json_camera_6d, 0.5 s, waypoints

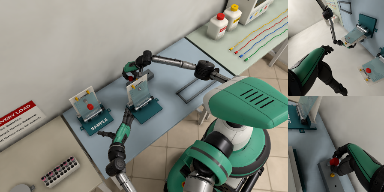R -84 -113 1363, 2 53 85, -98 -17 13, 24, tips 15 27 125, 24 65 126, 6 66 126, -10 40 66, -21 39 60. L -136 116 962, -60 -50 63, -78 54 -31, 96, tips 15 27 114, 21 -121 115, 4 -122 115, -13 -122 112, -28 -117 92. Base. Camera 1201, -3 -53 -85
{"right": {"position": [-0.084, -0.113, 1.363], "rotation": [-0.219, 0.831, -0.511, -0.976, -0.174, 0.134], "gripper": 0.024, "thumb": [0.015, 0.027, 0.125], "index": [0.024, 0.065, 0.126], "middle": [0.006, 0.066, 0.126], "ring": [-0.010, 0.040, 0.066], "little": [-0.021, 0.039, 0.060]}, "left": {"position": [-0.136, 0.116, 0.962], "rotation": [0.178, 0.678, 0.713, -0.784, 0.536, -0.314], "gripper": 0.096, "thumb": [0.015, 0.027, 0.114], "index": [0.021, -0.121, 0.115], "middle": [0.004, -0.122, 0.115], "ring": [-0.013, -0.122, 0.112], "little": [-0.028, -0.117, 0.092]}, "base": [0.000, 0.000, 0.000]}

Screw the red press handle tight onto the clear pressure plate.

{"right": {"position": [-0.085, -0.127, 1.339], "rotation": [-0.214, 0.827, -0.521, -0.976, -0.166, 0.138], "gripper": 0.007, "thumb": [0.017, 0.047, 0.119], "index": [0.022, 0.055, 0.122], "middle": [0.006, 0.055, 0.121], "ring": [-0.010, 0.040, 0.061], "little": [-0.020, 0.040, 0.054]}, "left": {"position": [-0.136, 0.116, 0.962], "rotation": [0.178, 0.678, 0.713, -0.784, 0.536, -0.314], "gripper": 0.096, "thumb": [0.015, 0.028, 0.113], "index": [0.021, -0.121, 0.115], "middle": [0.004, -0.122, 0.115], "ring": [-0.013, -0.123, 0.112], "little": [-0.029, -0.118, 0.092]}, "base": [0.000, 0.000, 0.000]}
